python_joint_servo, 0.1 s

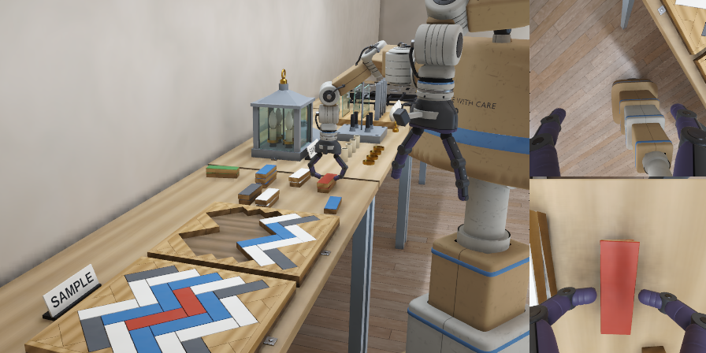R joints 88 127 -125 85 -53 5 -74, -46 -665 30, 0 0 -100, -54 84 0, 45, tips 0 -31 130, 0 31 131. L joints 130 7 -125 76 -72 45 -116, 441 167 330, 0 0 -100, 0 -100 0, 126, tips 0 75 146, 0 -74 147. Torso joints 570. Base. Camera 1218 794 638, -54 -79 -30, -82 57 -1
right.servo_j([1.534, 2.223, -2.188, 1.477, -0.920, 0.089, -1.298])
right.gripper.move(0.045)
right.move_thumb(0.000, -0.031, 0.130)
right.move_index(0.000, 0.031, 0.131)
left.servo_j([2.275, 0.117, -2.176, 1.332, -1.261, 0.786, -2.018])
left.gripper.move(0.126)
left.move_thumb(0.000, 0.075, 0.146)
left.move_index(0.000, -0.074, 0.147)
torso.move(0.570)
base.move(0.000, 0.000, 0.000)

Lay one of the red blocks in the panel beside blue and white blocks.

right.servo_j([1.537, 2.222, -2.191, 1.474, -0.918, 0.089, -1.298])
right.gripper.move(0.043)
right.move_thumb(0.000, -0.028, 0.130)
right.move_index(0.000, 0.028, 0.130)
